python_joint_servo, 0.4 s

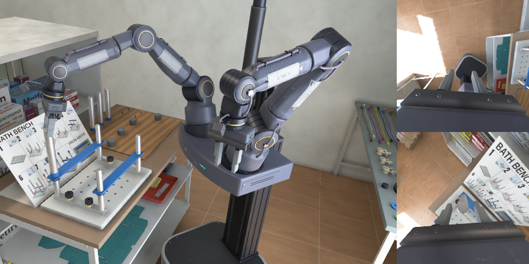R joints -13 50 -18 57 -8 61 5, 669 -201 1050, 24 0 -97, -1 -100 0, 52. L joints -15 -12 -22 113 -25 77 25, 296 339 1139, 0 0 -100, 43 -90 0, 42. Torso joints 576. Base. Camera 765 898 1618, -48 -74 -47, -86 51 8
right.servo_j([-0.231, 0.878, -0.306, 0.996, -0.141, 1.062, 0.080])
right.gripper.move(0.052)
left.servo_j([-0.259, -0.217, -0.378, 1.975, -0.441, 1.347, 0.431])
left.gripper.move(0.042)
torso.move(0.576)
base.move(0.000, 0.000, 0.000)

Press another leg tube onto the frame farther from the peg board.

right.servo_j([-0.223, 0.738, -0.318, 1.078, -0.154, 1.104, 0.046])
